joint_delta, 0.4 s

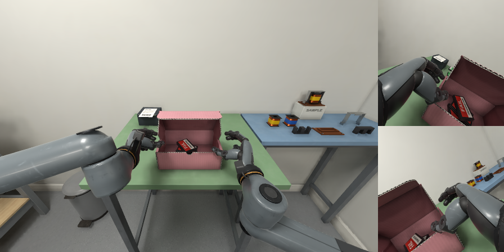R joints 18 60 -43 139 -31 -65 150, 538 -114 116, 77 59 -23, 64 -71 30, 58, tips 17 10 123, 27 84 124, 6 84 124, -13 40 66. L joints 48 81 -33 139 -149 69 -39, 547 117 123, 66 -60 -45, -71 -70 -12, 31, tips 17 -23 123, 26 -71 125, 6 -70 125, -13 -40 66. Torso joints 481. Base. Head 0 30. Camera 142 1 411, 87 1 -50, 1 -100 0

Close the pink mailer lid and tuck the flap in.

R402610670518639679452501t500499500i500500500m500501500r500500500 L433689536469636166435501t500500500i500501500m500500500r500500500 B500500500
